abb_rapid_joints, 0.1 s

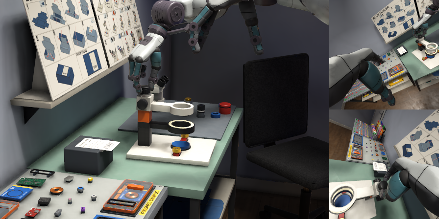R joints 129 22 -106 78 103 -43 -2, 864 77 214, 0 0 -100, 57 82 0, 16, tips 20 33 153, 23 83 155, 9 56 87. L joints 95 88 -34 123 85 -86 35, 567 445 426, 0 0 -100, -100 0 0, 119, tips 22 14 152, 30 -130 154, 6 -130 154. Torso joints 413. Base. Camera 436 1715 662, 21 -93 -30, -98 -22 1
T_ROB_R: MoveAbsJ [129.1,22.4,-105.8,78.3,103.1,-43.2,-2.5], vmax, fine, tool0;
T_ROB_R: g_MoveTo 16.2;
T_ROB_R: Set_thumb [20.2,32.5,153.1];
T_ROB_R: Set_index [23.0,82.7,154.6];
T_ROB_R: Set_middle [8.7,55.6,87.3];
T_ROB_L: MoveAbsJ [94.6,87.5,-34.4,123.4,85.0,-86.1,34.8], vmax, fine, tool0;
T_ROB_L: g_MoveTo 119.0;
T_ROB_L: Set_thumb [21.5,13.6,151.9];
T_ROB_L: Set_index [29.9,-129.6,153.6];
T_ROB_L: Set_middle [5.8,-130.1,154.5];
Set_torso [412.9];
Set_base [0.0,0.0,0.0];

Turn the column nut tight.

T_ROB_R: MoveAbsJ [129.2,22.3,-105.8,78.2,103.1,-43.4,-2.4], vmax, fine, tool0;
T_ROB_R: g_MoveTo 21.5;
T_ROB_R: Set_thumb [19.8,29.1,153.1];
T_ROB_R: Set_index [24.7,86.7,154.5];
T_ROB_R: Set_middle [8.7,55.5,87.4];
